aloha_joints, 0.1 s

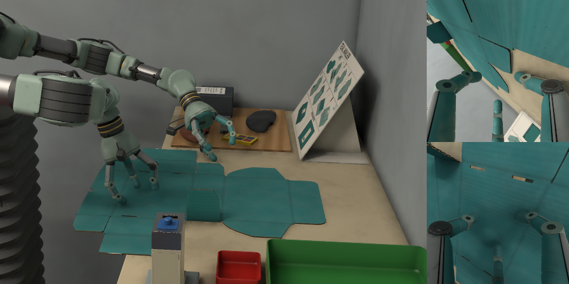R joints 89 20 -106 114 -149 95 87, 493 -47 32, 38 -1 -93, -89 27 -37, 75, tips 0 -46 146, 40 23 147, -39 23 146. L joints 64 46 -73 72 -75 44 111, 671 219 47, 49 -67 -56, -28 49 -83, 66, tips 0 41 147, 35 -20 146, -36 -21 146. Torso joints 315. Base. Camera 724 -1578 707, -3 94 -34, 100 5 3
[1.115, 0.810, -1.274, 1.257, -1.315, 0.766, 1.944, 0.47, 0.000, 0.041, 0.147, 0.035, -0.020, 0.146, -0.036, -0.021, 0.146, 1.555, 0.355, -1.848, 1.994, -2.597, 1.652, 1.521, 0.53, 0.000, -0.046, 0.146, 0.040, 0.023, 0.147, -0.039, 0.023, 0.146, 0.315, 0.000, 0.000, 0.000]

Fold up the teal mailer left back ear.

[1.116, 0.809, -1.274, 1.256, -1.314, 0.768, 1.943, 0.47, 0.000, 0.041, 0.147, 0.035, -0.020, 0.146, -0.036, -0.021, 0.146, 1.528, 0.351, -1.859, 1.984, -2.623, 1.641, 1.533, 0.53, 0.000, -0.046, 0.147, 0.040, 0.023, 0.147, -0.039, 0.023, 0.146, 0.315, 0.000, 0.000, 0.000]
